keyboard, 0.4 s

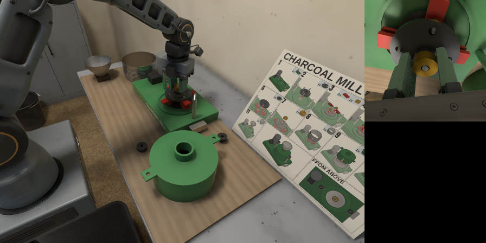R -11 397 620, 0 100 0, 83 0 -56, 30. Base. Camera 521, 0 67 74, 100 -1 0

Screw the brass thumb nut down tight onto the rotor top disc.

> q2 z15
